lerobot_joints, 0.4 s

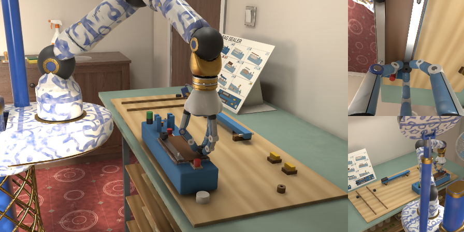R joints 21 46 -50 87 37 65 -57, 368 -413 101, 0 0 -100, 93 -37 0, 18, tips 0 -15 146, 15 8 146, -15 9 146. Torso joints 526. Base. Camera 12 -1195 470, 32 89 -32, 94 -33 2
{"j1.pos": 21.2, "j2.pos": 45.8, "j3.pos": -50.1, "j4.pos": 87.2, "j5.pos": 37.3, "j6.pos": 65.1, "j7.pos": -57.4, "grip.pos": 12, "thumb_x.pos": 0.0, "thumb_y.pos": -15.3, "thumb_z.pos": 145.8, "index_x.pos": 15.0, "index_y.pos": 8.2, "index_z.pos": 145.6, "middle_x.pos": -15.2, "middle_y.pos": 9.4, "middle_z.pos": 145.7, "t1.pos": 525.9, "forward.pos": 0.0, "left.pos": 0.0, "turn_left.pos": 0.0}

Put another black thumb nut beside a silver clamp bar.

{"j1.pos": 16.2, "j2.pos": 51.4, "j3.pos": -60.7, "j4.pos": 87.0, "j5.pos": 46.6, "j6.pos": 69.8, "j7.pos": -8.2, "grip.pos": 2, "thumb_x.pos": 0.0, "thumb_y.pos": -1.5, "thumb_z.pos": 138.9, "index_x.pos": -4.8, "index_y.pos": 1.1, "index_z.pos": 134.6, "middle_x.pos": 4.0, "middle_y.pos": -3.1, "middle_z.pos": 133.8, "t1.pos": 525.0, "forward.pos": 0.0, "left.pos": 0.0, "turn_left.pos": 0.0}
